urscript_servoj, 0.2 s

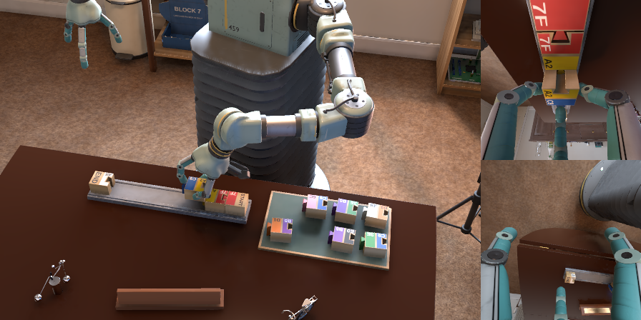R joints 106 60 -79 112 -128 142 91, 411 -321 267, 0 0 -100, 0 100 0, 142, tips 0 -82 147, 71 41 147, -71 41 147. L joints 82 40 -85 96 -110 75 82, 559 114 84, 15 -43 -89, 67 71 -23, 47, tips 0 34 146, 29 -17 146, -23 -14 145. Torso joints 264. Base. Camera 1451 795 1238, -62 -38 -69, -52 85 0
servoj([1.8553, 1.0478, -1.3758, 1.9536, -2.2258, 2.4754, 1.5800]) # right
rq_move(0) # right
set_thumb([0.000, -0.082, 0.147]) # right
set_index([0.071, 0.041, 0.147]) # right
set_middle([-0.071, 0.041, 0.147]) # right
servoj([1.4309, 0.6970, -1.4875, 1.6689, -1.9142, 1.3177, 1.4262]) # left
rq_move(171) # left
set_thumb([0.000, 0.034, 0.146]) # left
set_index([0.029, -0.017, 0.146]) # left
set_middle([-0.023, -0.014, 0.145]) # left
set_torso([0.264])
set_base([0.000, 0.000, 0.0000])

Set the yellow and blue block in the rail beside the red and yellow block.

servoj([1.4187, 0.6998, -1.4897, 1.6727, -1.9230, 1.3050, 1.4306]) # left
rq_move(197) # left
set_thumb([0.001, 0.021, 0.142]) # left
set_index([0.015, -0.002, 0.140]) # left
set_middle([-0.018, -0.010, 0.143]) # left
set_base([0.000, 0.000, -0.0005])
